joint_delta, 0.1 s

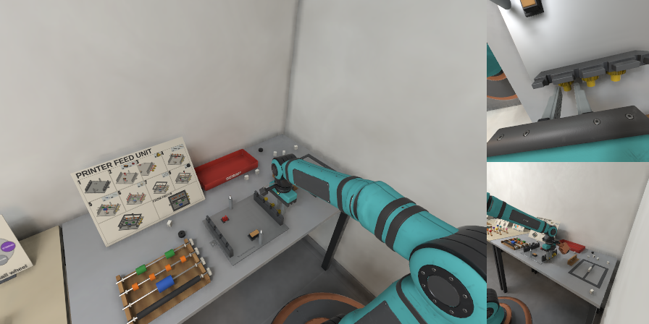R joints 30 -12 126 0 66 76, 444 -222 42, 0 0 -100, 96 -27 0, 24. Camera 143 375 793, 51 -61 -61, -78 -63 -1

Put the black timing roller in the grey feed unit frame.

R488482462500555512500
